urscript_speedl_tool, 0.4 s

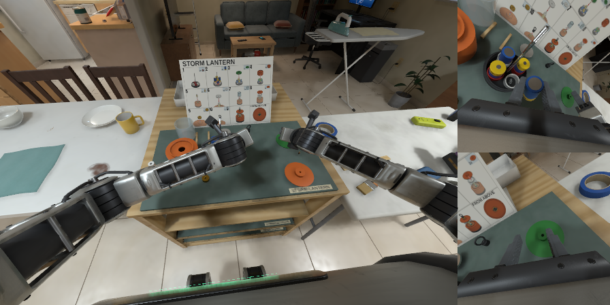R 253 455 470, 7 62 78, 98 12 -18, 49. L 18 394 374, 7 65 76, 88 -40 26, 32. Base. Head -6 51. Camera 1326, 0 78 63, 100 0 0

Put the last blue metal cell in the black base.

speedl(in_tool([-0.005, 0.028, 0.026, -0.10, 0.13, -0.25]), a=5) # right
rq_move(141) # right
speedl(in_tool([0.012, -0.026, 0.024, 0.18, 0.20, 0.63]), a=5) # left
rq_move(252) # left
set_base([0.000, 0.000, 0.000])
set_head([0.00, 0.00])
